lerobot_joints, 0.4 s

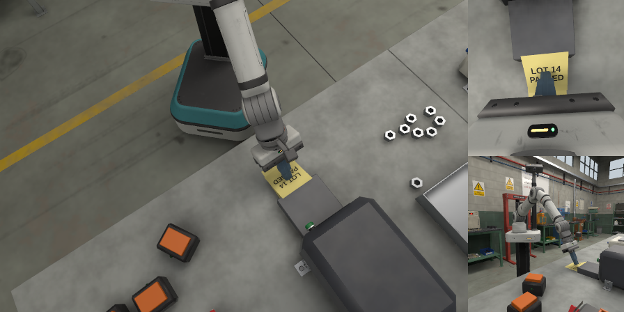R joints -33 58 76 16 20 154, 672 430 888, 31 32 -89, 71 -70 -1, 0. Torso joints 570. Camera 942 435 1698, -34 -17 -93, -21 97 -10
{"j1.pos": -33.5, "j2.pos": 58.1, "j3.pos": 76.3, "j4.pos": 16.2, "j5.pos": 20.3, "j6.pos": 154.4, "grip.pos": 0, "t1.pos": 570.4}

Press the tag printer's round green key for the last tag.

{"j1.pos": -33.5, "j2.pos": 56.2, "j3.pos": 77.2, "j4.pos": 14.0, "j5.pos": 22.1, "j6.pos": 156.4, "grip.pos": 0, "t1.pos": 570.4}
